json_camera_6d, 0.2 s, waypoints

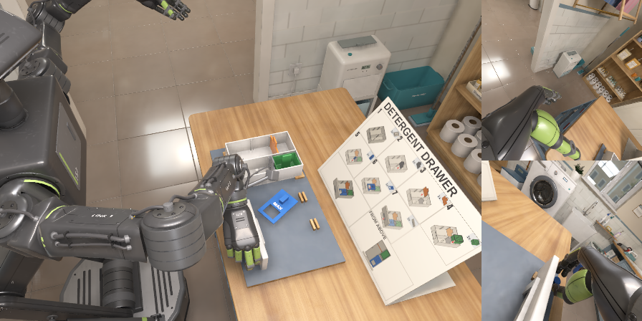R 20 233 884, 5 78 62, 24 59 -77, 20, tips 16 29 125, 24 63 126, 6 65 125, -10 40 66, -21 39 60. L -189 -456 1124, 74 65 14, -22 43 -87, 96, tips 15 12 123, 21 -106 124, 4 -106 125, -13 -107 122, -28 -104 102. Base. Camera 892, 0 -63 -78
{"right": {"position": [0.020, 0.233, 0.884], "rotation": [0.970, -0.183, 0.161, 0.240, 0.592, -0.769], "gripper": 0.020, "thumb": [0.016, 0.029, 0.125], "index": [0.024, 0.063, 0.126], "middle": [0.006, 0.065, 0.125], "ring": [-0.010, 0.040, 0.066], "little": [-0.021, 0.039, 0.060]}, "left": {"position": [-0.189, -0.456, 1.124], "rotation": [0.630, -0.620, -0.467, -0.220, 0.434, -0.873], "gripper": 0.096, "thumb": [0.015, 0.012, 0.123], "index": [0.021, -0.106, 0.124], "middle": [0.004, -0.106, 0.125], "ring": [-0.013, -0.107, 0.122], "little": [-0.028, -0.104, 0.102]}, "base": [0.000, 0.000, 0.000]}

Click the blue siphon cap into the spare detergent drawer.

{"right": {"position": [0.020, 0.238, 0.891], "rotation": [0.968, -0.190, 0.167, 0.248, 0.591, -0.768], "gripper": 0.012, "thumb": [0.015, 0.033, 0.125], "index": [0.024, 0.057, 0.126], "middle": [0.006, 0.060, 0.125], "ring": [-0.010, 0.040, 0.066], "little": [-0.021, 0.039, 0.059]}, "left": {"position": [-0.189, -0.456, 1.124], "rotation": [0.629, -0.620, -0.469, -0.220, 0.436, -0.873], "gripper": 0.096, "thumb": [0.015, 0.012, 0.123], "index": [0.021, -0.106, 0.124], "middle": [0.004, -0.106, 0.125], "ring": [-0.013, -0.107, 0.122], "little": [-0.028, -0.104, 0.102]}, "base": [0.000, 0.000, 0.000]}
